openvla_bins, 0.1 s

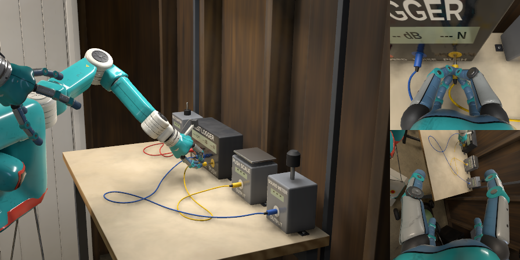R -293 -45 1031, 47 42 78, 87 -5 -49, 126, tips 0 -73 123, 72 0 123, 0 72 123, -72 0 123. L 18 105 1741, 68 57 46, 71 -37 -60, 4, tips 0 4 121, 5 0 122, 0 -14 122, -15 0 122. Base. Camera 632, 0 -96 -27

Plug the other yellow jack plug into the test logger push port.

128 128 128 128 128 128 255 128 128 128 128 128 128 128 128 128 128 128 128 130 128 129 128 128 128 0 128 128 128 128 128 128 128 128 128 128 128 128 128 128 128
